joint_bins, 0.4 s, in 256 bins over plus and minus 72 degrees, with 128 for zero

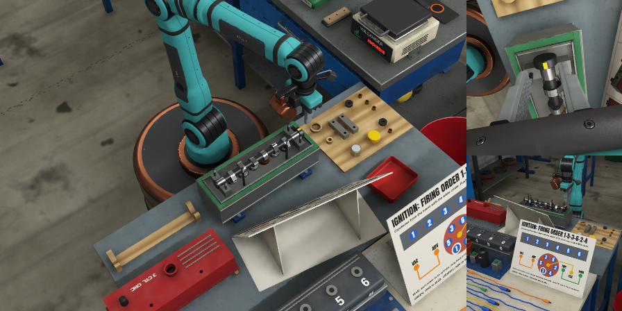R joints -10 -12 101 1 90 103, 523 86 207, 0 1 -100, 100 -5 0, 34. Camera 1324 -681 1553, -49 31 -81, 61 79 -7

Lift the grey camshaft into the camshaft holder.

148 127 126 128 131 108 79
